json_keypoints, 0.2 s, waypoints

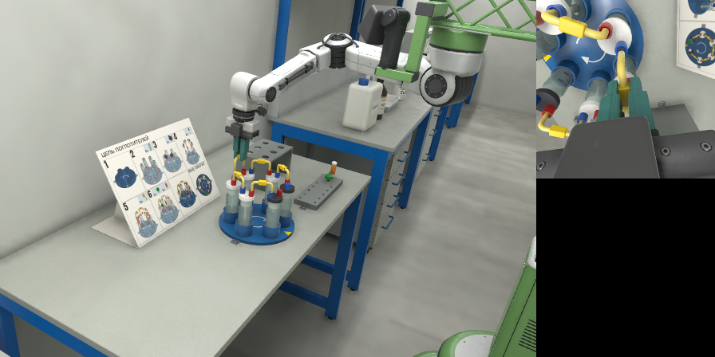R 840 233 1023, 0 0 -100, 100 8 0, 12. Base. Camera 80 1342 1583, 46 -78 -42, -83 -54 10
{"arm": {"points": [839.6, 233.6, 1143.4, 824.0, 232.1, 1023.4, 855.8, 234.7, 1023.4]}, "base": [0.0, 0.0, 0.000]}

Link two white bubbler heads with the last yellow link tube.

{"arm": {"points": [839.8, 232.7, 1138.0, 826.2, 231.4, 1017.9, 854.0, 233.6, 1018.0]}, "base": [0.0, -0.1, 0.000]}
